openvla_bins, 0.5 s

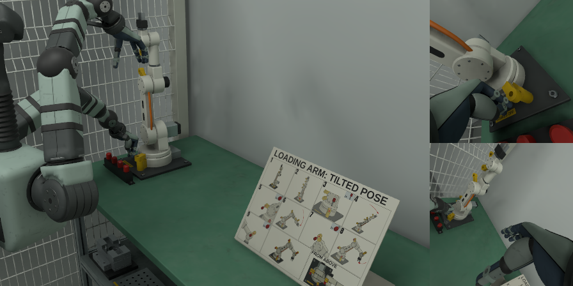R -257 -241 1398, 1 93 37, 62 -29 73, 81, tips 13 -10 103, 18 89 104, 3 90 105, -11 90 102. L -326 49 1840, -1 92 38, -56 31 -77, 0, tips 12 -42 100, 20 -37 104, 4 -33 99, -9 -35 50. Base. Camera 1657, -1 -93 -37

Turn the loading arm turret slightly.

128 128 128 128 128 128 255 128 128 128 128 128 128 128 128 128 128 128 128 131 129 125 128 125 126 0 126 128 127 129 128 128 127 128 129 128 128 128 128 128 128
